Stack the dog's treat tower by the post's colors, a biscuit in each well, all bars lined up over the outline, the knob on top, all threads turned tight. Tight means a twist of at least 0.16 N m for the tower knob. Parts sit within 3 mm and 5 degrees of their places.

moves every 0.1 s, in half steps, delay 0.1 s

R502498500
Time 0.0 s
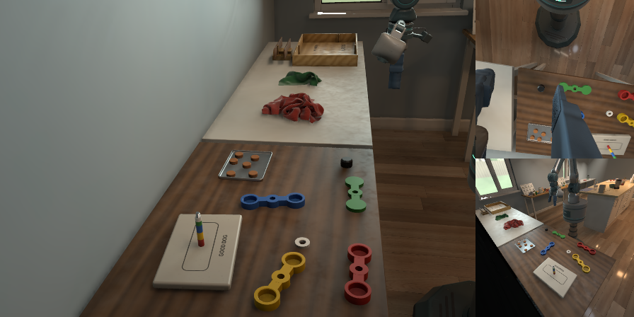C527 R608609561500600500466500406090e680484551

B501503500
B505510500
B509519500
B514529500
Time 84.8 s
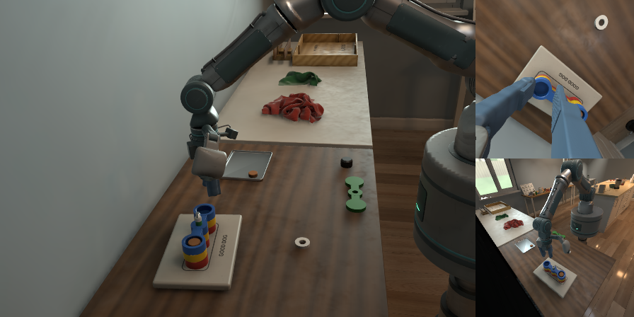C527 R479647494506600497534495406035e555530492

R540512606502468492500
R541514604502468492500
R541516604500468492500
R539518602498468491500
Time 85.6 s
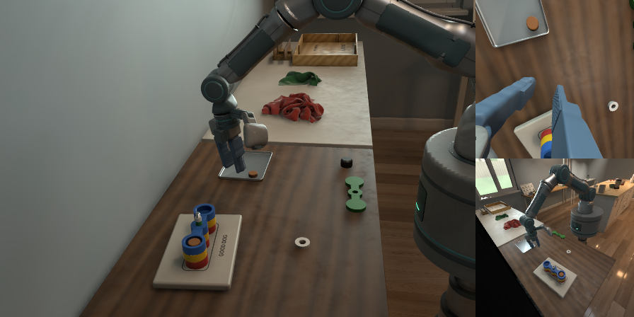C527 R495656538518598500572486432035e556536515

R540530598494468490500
R540532598494468492500
R539534596492470492500
R535536587492474492500
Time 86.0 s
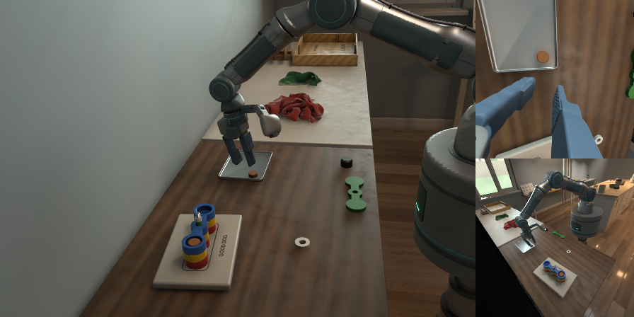C527 R503663559525597498585478452035e557545528

R530538571494476492500
R520536544497484495500
R510532519
R503518503500498500500
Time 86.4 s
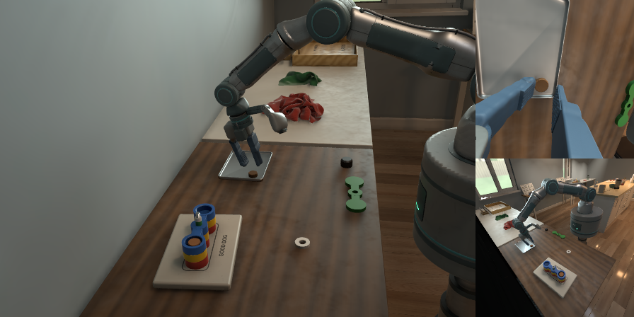C527 R507672570529596498589473463035e557554534

hold
R500498498
hold
R500500498
R499510496502500500500
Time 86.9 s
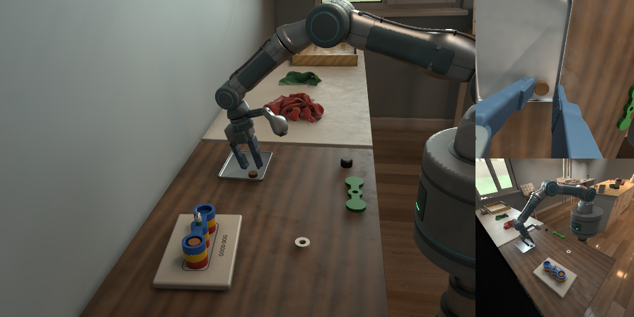C527 R507673570529596498589473464035e557555535

R498522493
R499528494
R500526498
R502514499
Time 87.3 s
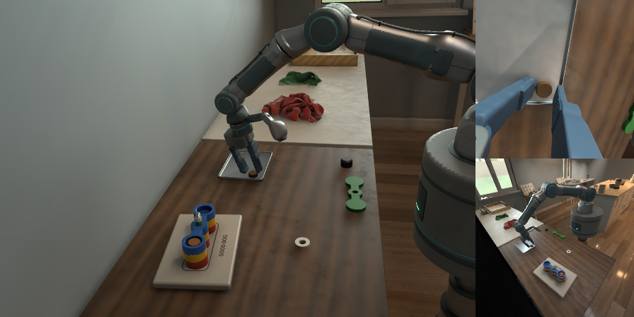C527 R506678569529596498589473464035e555559534

hold
hold
hold
R502500499500500500489
hold
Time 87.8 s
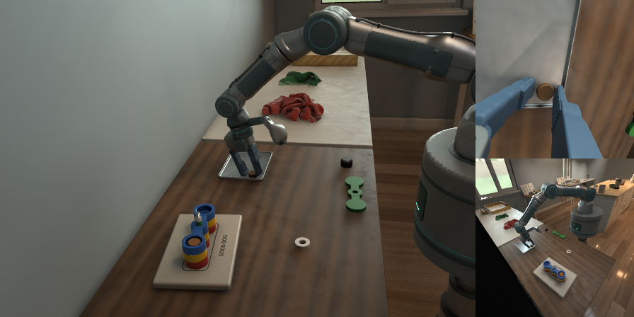C527 R506679569528596498589473464035e555559535

hold
hold
R502496499
R503484497
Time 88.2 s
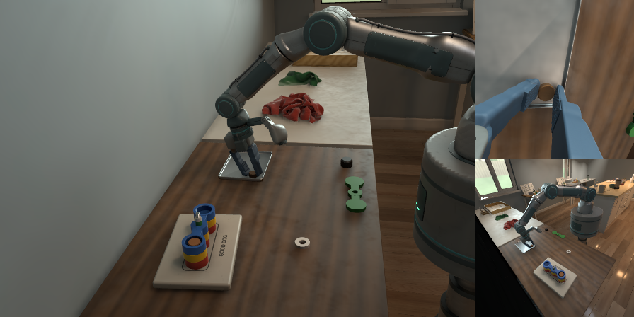C527 R506679569528596498589473464028e555559535

R499468494502502500496
R490458475503512503500
R480456454507522506500
R468456428510532509500
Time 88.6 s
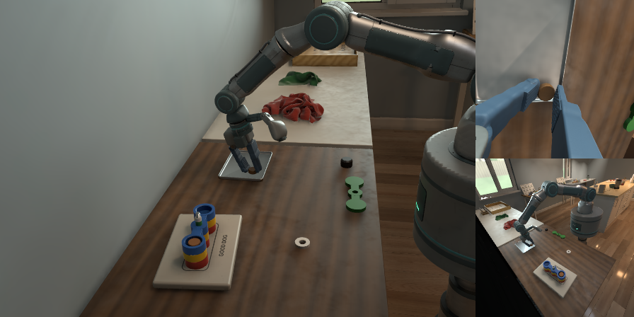C527 R505673566527596498587475458028e556552531

R459454408510540511500
R455458398510544511500
R455462397507546512500
R453464396505546512500
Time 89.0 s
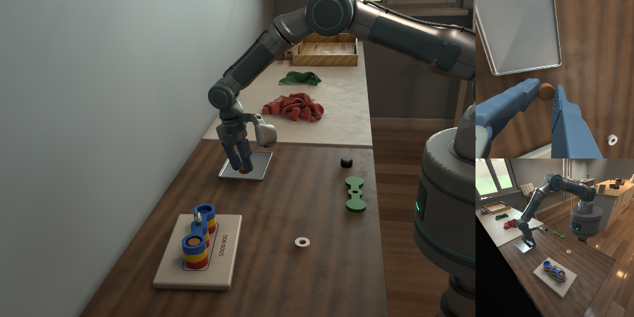C527 R495664545518598500570487429028e554542519

R453466396503548511500
R454470394503548511500
R454472394502548511500
R454474394500548510500
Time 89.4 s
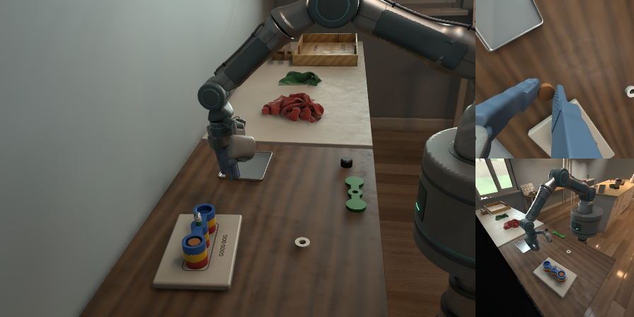C527 R485658522510599498541494409028e553537507

R454476394496548509500
R456478395496548509500
R455482397494546509500
R460488408492542506500
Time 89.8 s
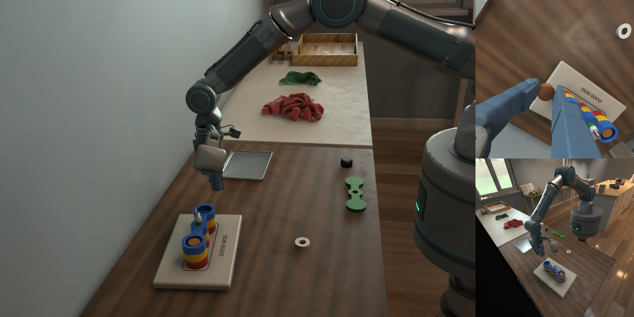C527 R475654500503600493508493401028e552536496

R467498424493536504500
R479512450495524503500
R490520473498512501500
R498514491498506501500
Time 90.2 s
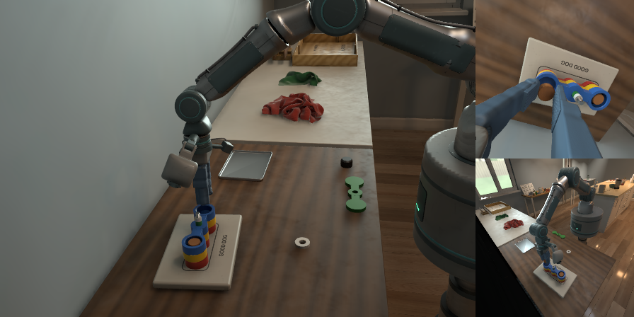C527 R469655488500600490490490401028e549540491

hold
hold
hold
R505506505
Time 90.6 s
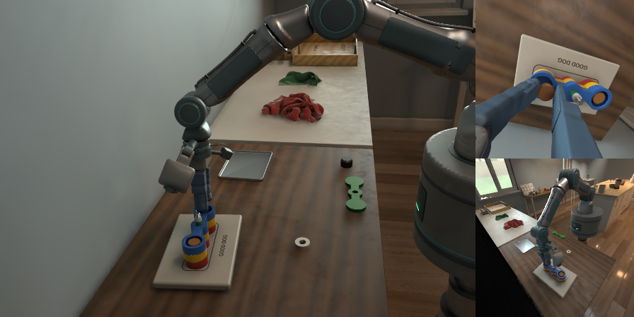C527 R469657488499599489488489401028e549540491

R506516508
R506518508
R503514503
R504506501
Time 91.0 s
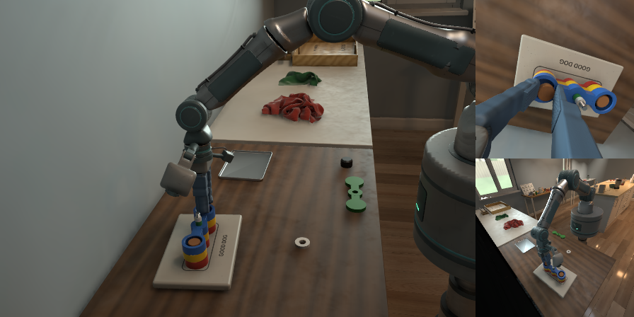C527 R469660489499599489488489401028e549542492

R502500500501498502500
hold
R502498500500500500500
hold
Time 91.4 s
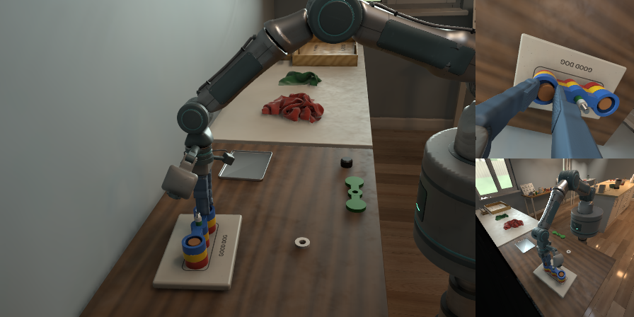C527 R469661489499599490489490401028e549542492

hold
R504500501500500500510
hold
hold
hold
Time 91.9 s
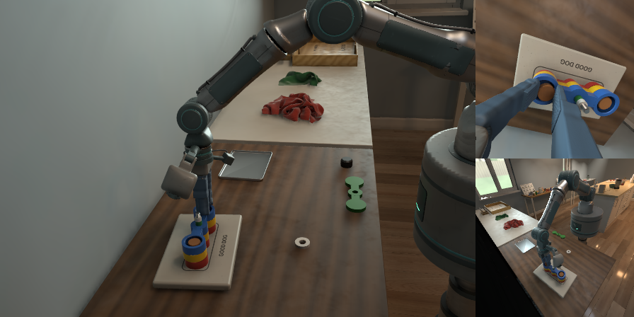C527 R469661489499599490488490401035e549542492

R503498503
R503488503500500500493
R503478503
R502480500
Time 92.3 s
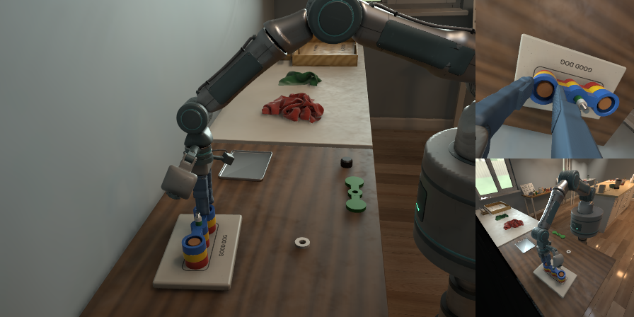C527 R469659489499600490489490401038e549541492

hold
hold
R504496501
hold
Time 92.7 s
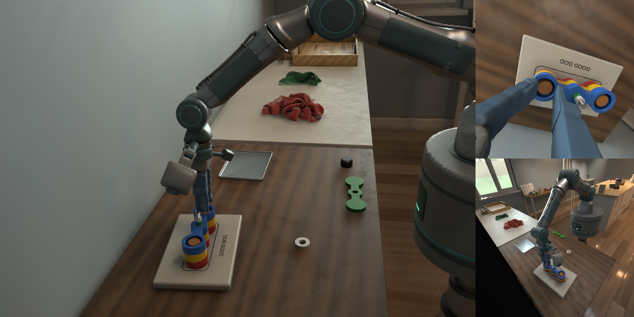C527 R469658489499599490488490401030e549540492

hold
hold
R511486505500506500521
R524476512500512500500
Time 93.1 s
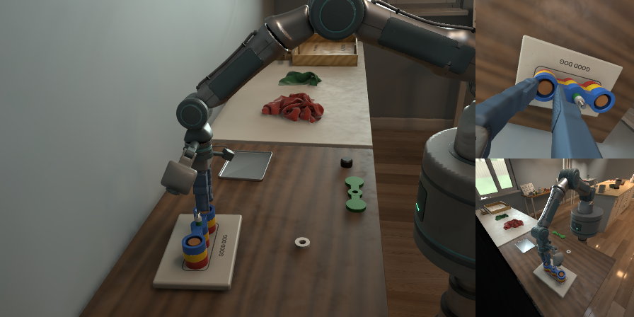C527 R470657489499600490487490401030e550539492

R550476524502522499500
R576486535502532499500
R596494544502542499500
R609500551503548497500
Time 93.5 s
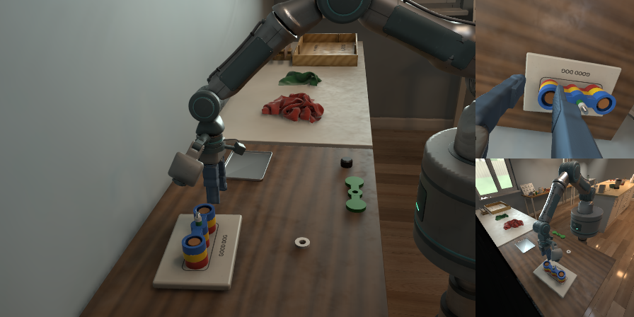C527 R484654495497600492465491407051e557527495

R612504554505550497500
R613508552505550497500
R613510552505550497500
R613512552502550499500
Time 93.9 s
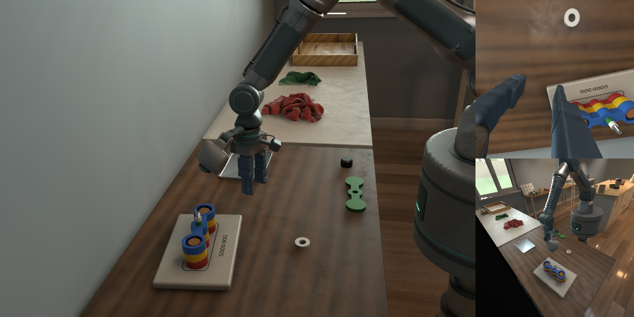C527 R508656507496600496433494426051e566516500

R613514552502550499500
R613514552505550497500
R613516552505550497500
R613518552504550499500
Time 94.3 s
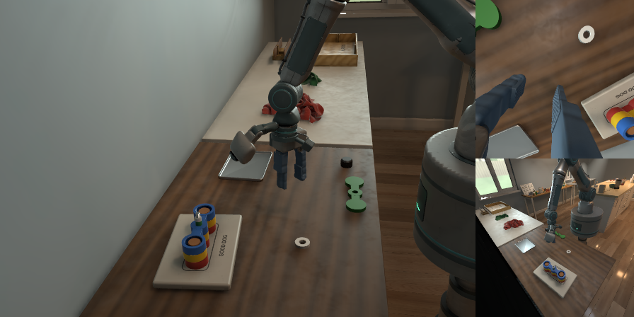C527 R528659516496600498413496451051e574510507

R612520554504550499500
R611522552502550499500
R609524551502550499500
R607528551502548500500
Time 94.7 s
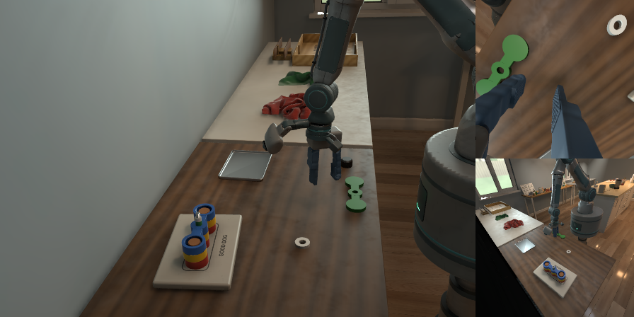C527 R552664527496600501401496486051e579509517

R596532544500544500500
R580534536498536501500
R548534524498522501500
R522530511498510501500
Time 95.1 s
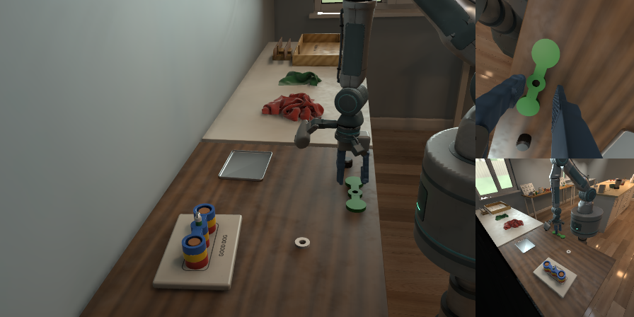C527 R571671535495600502401495516051e581514530

R505518503500504500500
hold
hold
hold
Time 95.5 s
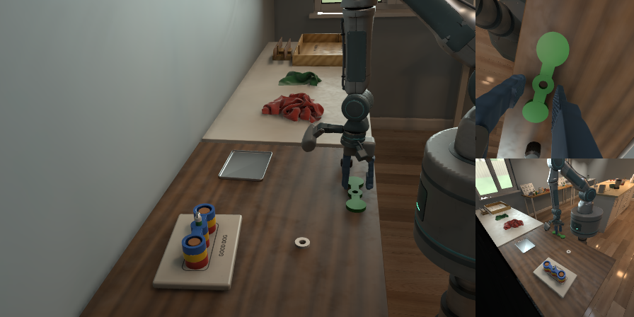C527 R572675536495600501402495519051e580516532

hold
hold
R500498498
R499500496
hold
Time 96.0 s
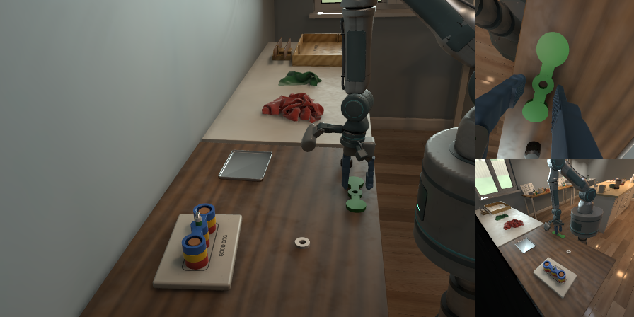C527 R572675536495600502402495518051e580516532

hold
hold
R502510499498502500500
R503524497
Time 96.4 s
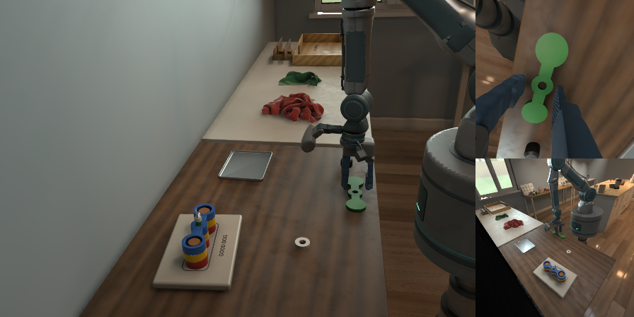C527 R572676536495600501402495519051e579517533

R502530499
R502524499
R502512499
hold
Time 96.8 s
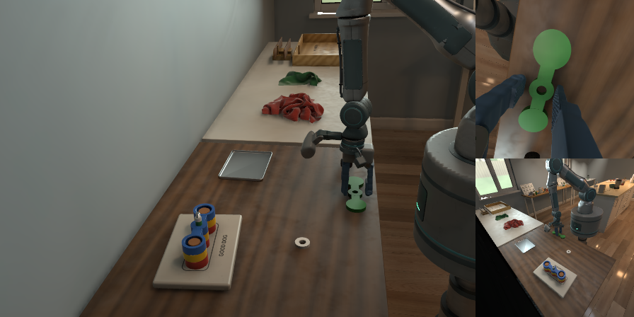C527 R572681536495600501402495519051e576522535

R500498498
hold
R500498498500500500485
hold
hold
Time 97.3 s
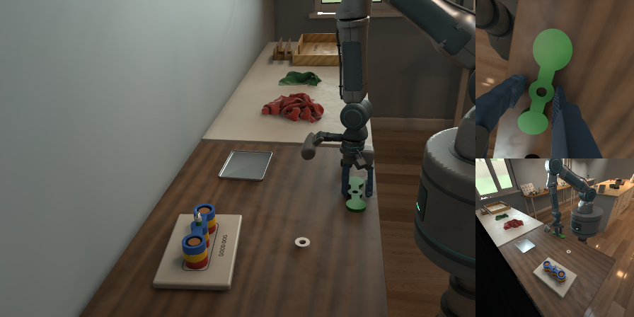C527 R572681536495600501402495519048e576522535

hold
hold
hold
R500496498500500500493
R500482498500500500504
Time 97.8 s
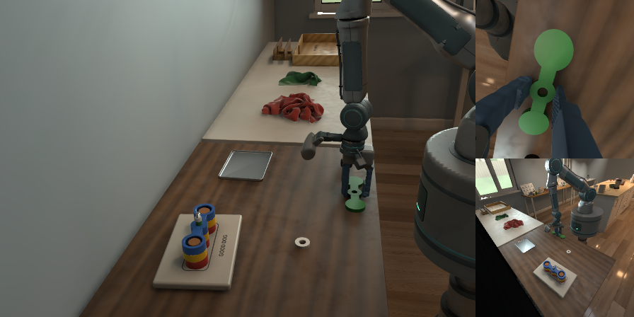C527 R572681536495600501402495519041e576522535

R495468495502500500500
R475458484
R449456471502498499500
R425456459
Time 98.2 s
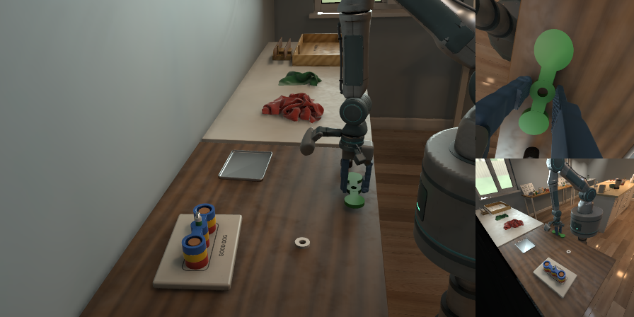C527 R568675534495600501402495519041e577515527

R413460450
R408462447500498500500
R408464445500496502500
R406466444
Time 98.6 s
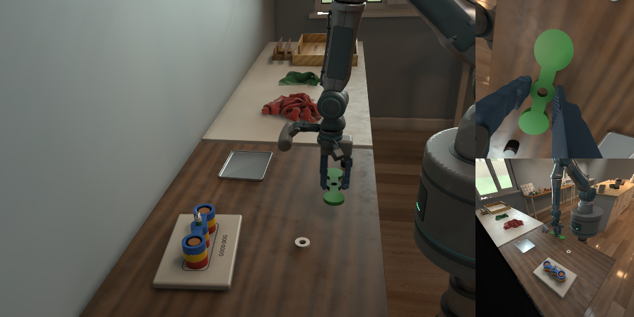C527 R550667524497600502402496518041e575511512

R406466446498498501500
R405468448498498501500
R405468448
R405470448500498502500
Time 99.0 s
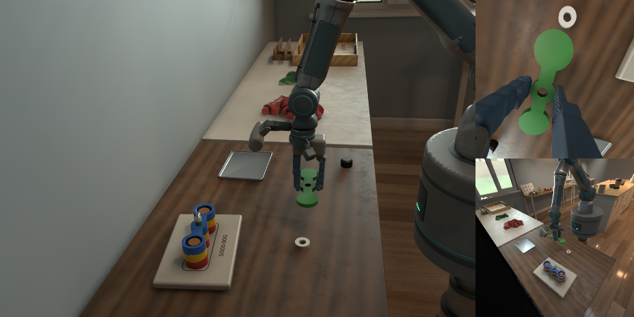C527 R529660513496600502401496516041e571511502

R405470448500496502500
R405472448
R405472448
R405472448500498502500
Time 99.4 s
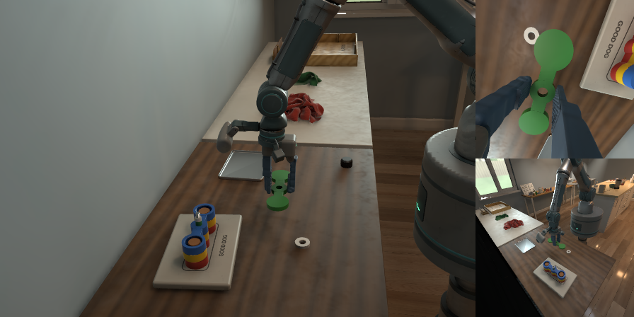C527 R509655502496600502401496514041e567514494

R405474448
R405476450499498504500
R405478450
R405478448498498501500
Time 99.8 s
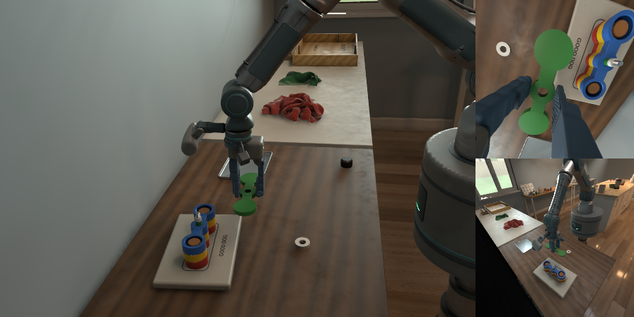C527 R485649489495600501401495513041e560522488

R407480449500496502500
R412486454
R424494459500498502500
R445504470
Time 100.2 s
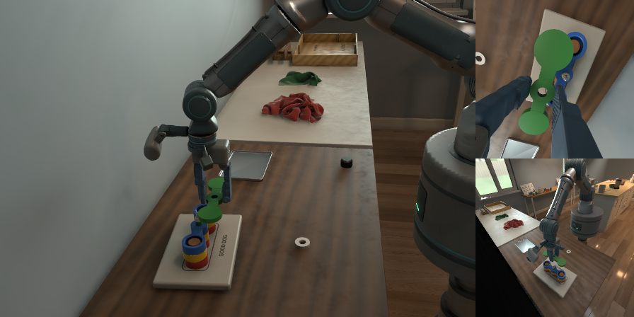C527 R468647480496600501401496511041e552535483

R469514484
R489510495
R498500500
hold
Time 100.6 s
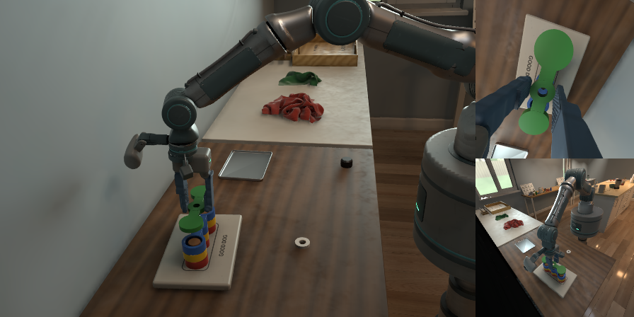C527 R462649477495600501401495511041e549541482

hold
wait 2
R505496503
hold
R505496503
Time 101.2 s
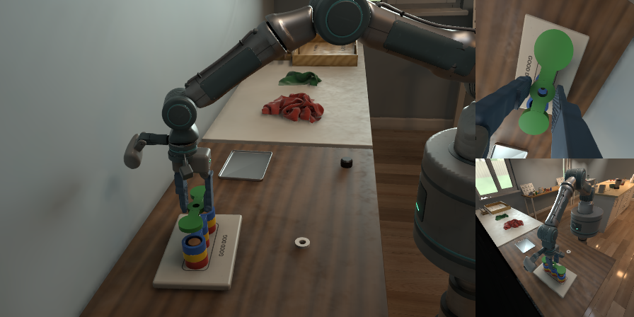C527 R462649477495600501401495511041e549540482

hold
hold
hold
R502510500
R502524500
